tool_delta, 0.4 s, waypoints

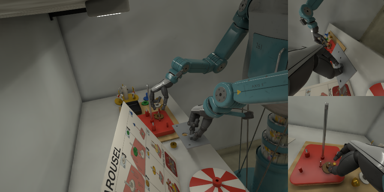R 12 458 802, -10 89 -45, -97 0 22, 13, tips 15 27 124, 15 67 125, 6 43 74. L 118 436 548, -37 93 -8, 21 0 -98, 3, tips 15 -34 124, 16 -59 125, 6 -45 63. Base. Camera 1338, -6 44 90, 99 13 0

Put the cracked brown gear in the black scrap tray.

R501500528500501500499t500500500i500500500m500500500 L500500500500500500497t501493498i501507498m500501501 B500500500
